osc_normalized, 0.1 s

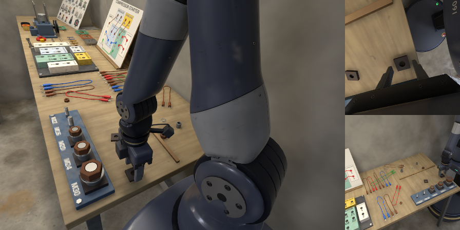R 299 39 31, 1 0 -100, -99 15 -1, 54. Base. Camera 14 225 483, 55 -59 -59, -65 -75 15

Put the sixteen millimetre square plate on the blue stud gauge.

[0.000, 0.000, 0.000, 0.000, 0.000, 0.000, 0.03, 0.000, 0.000, 0.000]
